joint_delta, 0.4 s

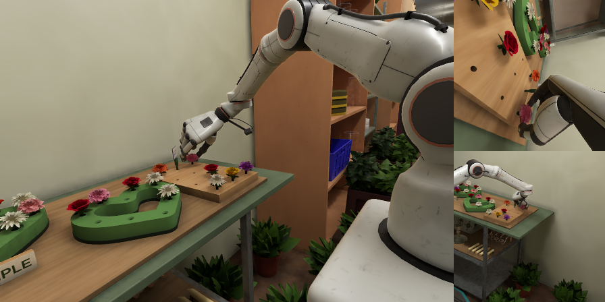R joints 29 56 62 -100 -70 40, 834 -226 74, 64 -8 -76, 12 99 0, 28, tips 22 33 176, 22 102 177, 9 62 102, -14 58 91, -30 56 82. Torso joints 516. Base. Camera 92 404 318, 64 -73 -24, -76 -65 -6

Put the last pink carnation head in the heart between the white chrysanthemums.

R499469504492484533483t501511498i501489498m500500493r500501494l501502495 B500500500
